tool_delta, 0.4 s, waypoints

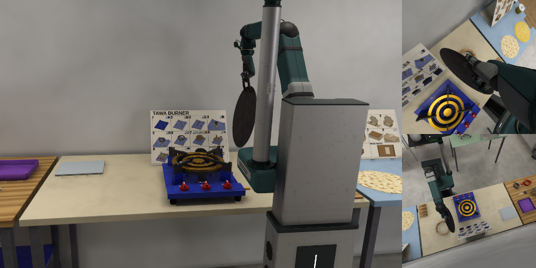R 184 195 1704, -59 80 -13, 78 60 18, 0, tips 65 96 79, 23 48 59, 5 46 55. Base. Camera 1464, 1 26 97, 100 -3 0

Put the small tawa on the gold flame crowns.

R478429508500501501500t500500501i500501497m500503496 B500500500
